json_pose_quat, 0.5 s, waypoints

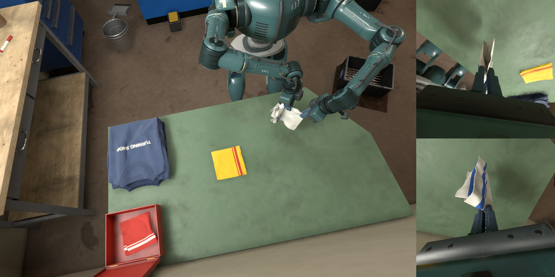R 431 17 994, 17 17 -97, -71 70 0, 4. L 477 67 993, -29 -28 -92, 71 -71 0, 8. Base. Camera 876 -348 1843, -39 -2 -92, 14 99 -8
{"right": {"position": [0.431, 0.017, 0.994], "rotation": [0.110, -0.385, 0.915, 0.048], "gripper": 0.004}, "left": {"position": [0.477, 0.067, 0.993], "rotation": [0.076, 0.904, 0.375, -0.191], "gripper": 0.008}, "base": [0.000, 0.000, 0.000]}

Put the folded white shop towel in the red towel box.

{"right": {"gripper": 0.007}, "left": {"position": [0.478, 0.067, 0.994], "gripper": 0.023}}
